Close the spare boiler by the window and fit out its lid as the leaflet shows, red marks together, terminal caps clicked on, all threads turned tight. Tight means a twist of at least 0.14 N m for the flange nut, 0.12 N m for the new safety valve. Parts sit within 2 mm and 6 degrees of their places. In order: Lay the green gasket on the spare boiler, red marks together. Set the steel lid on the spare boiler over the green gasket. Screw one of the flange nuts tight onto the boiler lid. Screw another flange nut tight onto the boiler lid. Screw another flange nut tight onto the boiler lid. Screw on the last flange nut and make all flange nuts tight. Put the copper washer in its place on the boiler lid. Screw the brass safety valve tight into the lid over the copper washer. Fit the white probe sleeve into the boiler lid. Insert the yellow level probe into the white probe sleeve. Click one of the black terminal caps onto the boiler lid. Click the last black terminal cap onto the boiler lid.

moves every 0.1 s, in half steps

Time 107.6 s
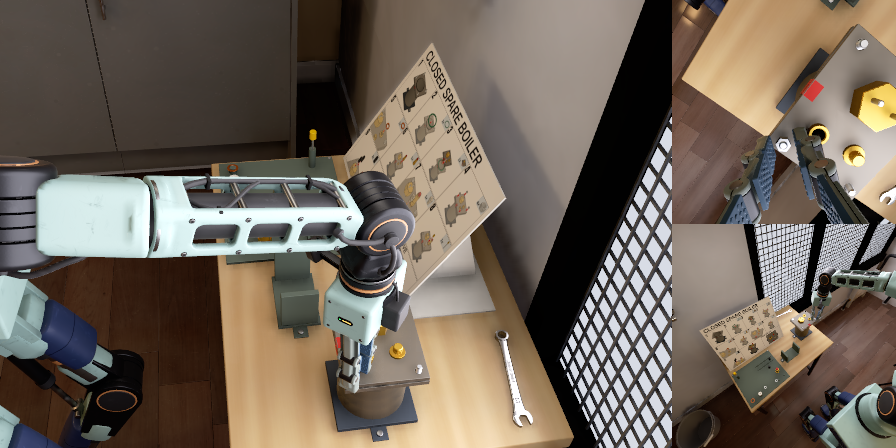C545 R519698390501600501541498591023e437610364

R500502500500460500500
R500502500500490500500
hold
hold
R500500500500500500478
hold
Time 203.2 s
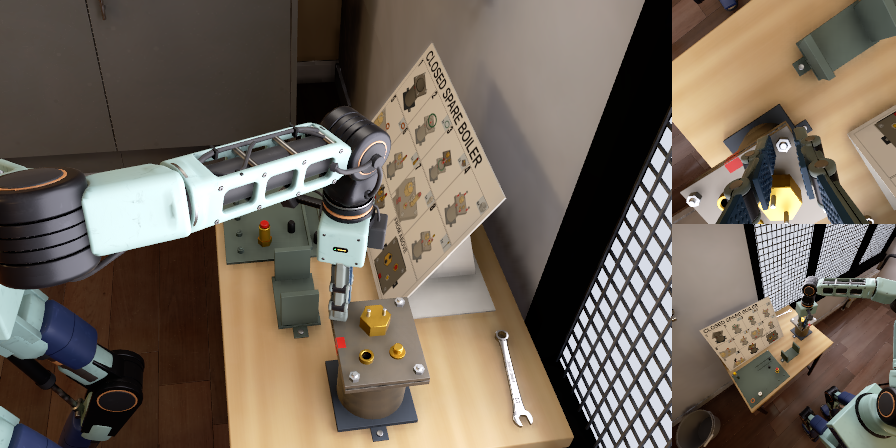C545 R514698418502600501508499600022e443616367

R499502502500460500500
R500500500
hold
hold
R500500500499502502478
hold
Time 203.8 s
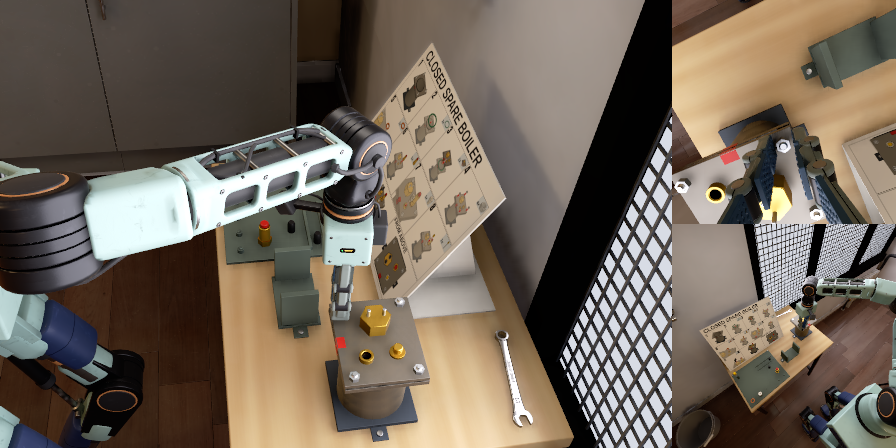C545 R514698418501600501499499600016e444617366

R500500500500500500500
R499500502
hold
hold
R499500502500524500500
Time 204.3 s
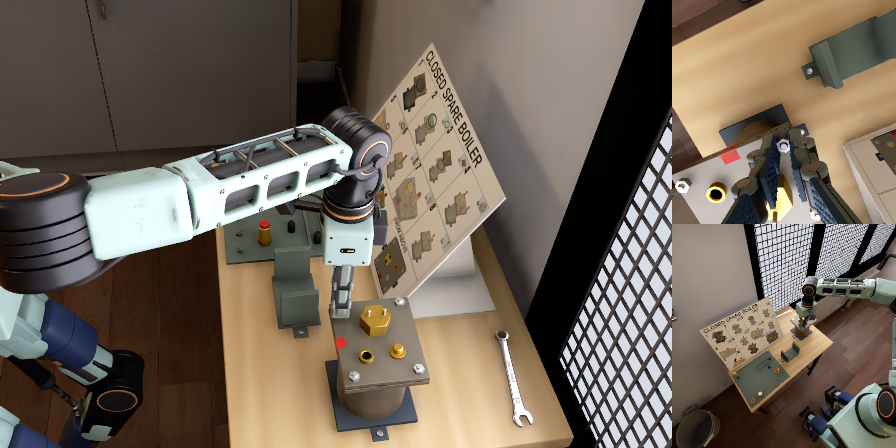C545 R514698418501600501501499600012e444617366

R499500502500566500500e496486505
R500500500500598500500
R500500500500608500500
R500500500500608500500e496472514
R500500500500608500500
